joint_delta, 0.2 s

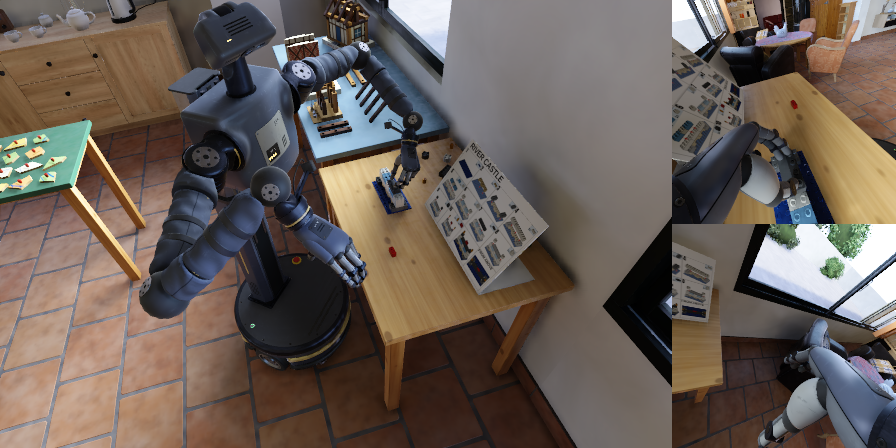R joints 63 68 -30 123 72 -98 42, 470 -317 420, 0 0 -100, 100 0 0, 96, tips 15 -12 123, 21 106 124, 4 106 125, -13 107 122, -28 104 102. L joints 56 79 -92 98 133 -45 -54, 374 318 100, -35 -29 -89, -66 75 1, 34, tips 15 -22 124, 24 -71 125, 6 -71 125, -10 -40 66, -21 -39 60. Torso joints 706. Base. Camera 738 -739 1075, -35 58 -73, 90 44 -8

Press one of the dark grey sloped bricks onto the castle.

R502496497497497498500500 L487496497502489530487500t500499500i500500500m500500499r500500500l501500500 B500500500
